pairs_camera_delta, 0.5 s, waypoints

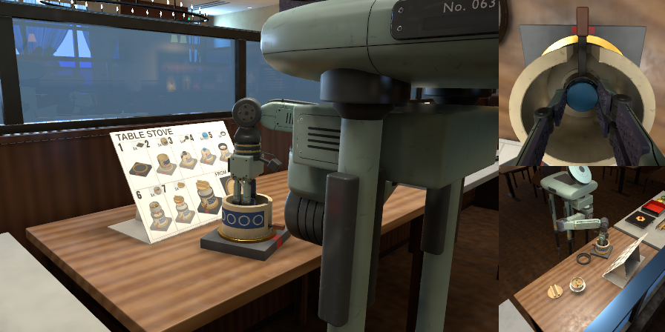R -5 114 1002, -1 98 20, -43 18 -89, 37. Base. Camera 396, 0 -98 -21

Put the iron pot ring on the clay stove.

position x=+0 y=-2 z=-1 grip=+15 | base forward=+0 left=+0 turn_left=+0.0
